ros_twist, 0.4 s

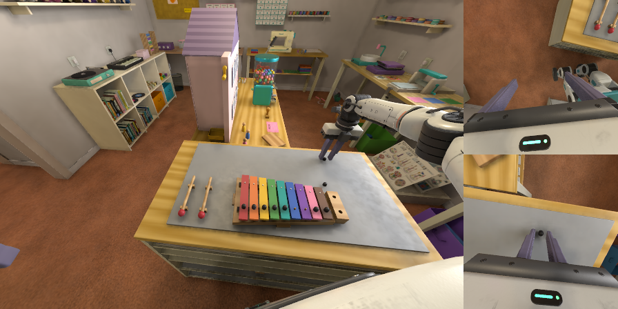R 537 -566 30, 0 0 -100, -34 -94 0, 30. L 293 372 259, 0 0 -100, 0 -100 0, 128. Base. Head -14 44. Camera 150 -20 535, 70 -17 -70, -24 -97 0

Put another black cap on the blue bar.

right_twist: {linear: {x: 0.000, y: 0.001, z: -0.017}, angular: {x: 0.00, y: 0.00, z: 0.00}}
right_gripper: {position: 0.030}
left_twist: {linear: {x: 0.000, y: 0.000, z: 0.000}, angular: {x: 0.00, y: 0.00, z: 0.00}}
left_gripper: {position: 0.128}
cmd_vel: {linear: {x: 0.000, y: 0.000}, angular: {z: 0.000}}
head: {pan: 0.00, tilt: 0.00}
